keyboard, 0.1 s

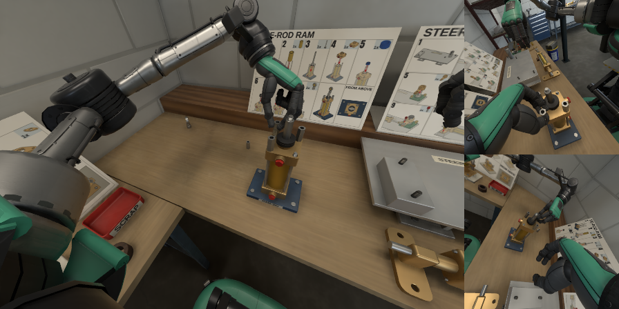R 316 135 175, 1 100 1, -73 0 69, 26, tips 14 26 124, 24 67 125, 6 67 125, -10 40 66, -21 39 59. L 89 209 306, -12 94 -31, -93 1 37, 6, tips 16 -36 124, 24 -56 125, 6 -58 125, -10 -40 58, -21 -41 53. Base. Head 24 36. Camera 1256, -5 71 71, 100 7 0

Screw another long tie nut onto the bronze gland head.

L> e1 x6 thumb 1 8 3 index 1 -4 1 middle 0 -5 2 ring 0 0 2
